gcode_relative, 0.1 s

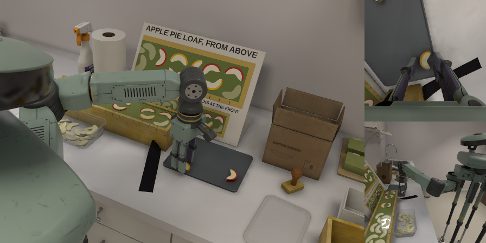R 680 84 28, 0 0 -100, -100 -5 0, 38. Base. Camera 48 -428 723, 63 53 -57, 68 -73 8

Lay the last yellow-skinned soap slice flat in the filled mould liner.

G91 G1 X0.0 Y0.0 Z0.0 A0.0 B0.0 C0.0 S20.6
